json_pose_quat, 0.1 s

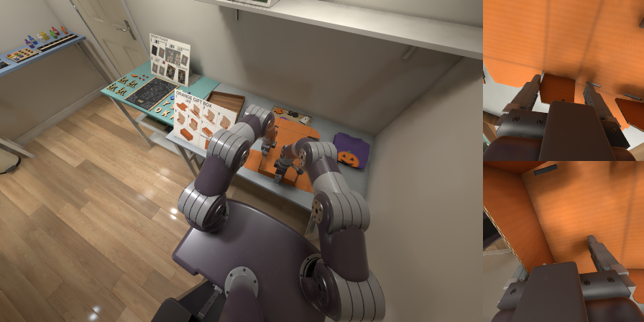R 462 45 16, -3 0 -100, 100 5 -3, 91. L 581 179 40, 29 4 -96, -95 -9 -29, 85. Base. Camera -6 32 856, 45 25 -86, 49 -87 0
{"right": {"position": [0.462, 0.045, 0.016], "rotation": [0.010, -0.690, -0.723, 0.009], "gripper": 0.091}, "left": {"position": [0.581, 0.179, 0.040], "rotation": [0.113, -0.733, 0.664, -0.097], "gripper": 0.085}, "base": [0.000, 0.000, 0.000]}

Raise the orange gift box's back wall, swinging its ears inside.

{"right": {"position": [0.460, 0.044, -0.001], "rotation": [0.029, -0.689, -0.724, 0.029], "gripper": 0.094}, "left": {"position": [0.571, 0.177, 0.046], "rotation": [0.136, -0.729, 0.660, -0.123], "gripper": 0.084}}
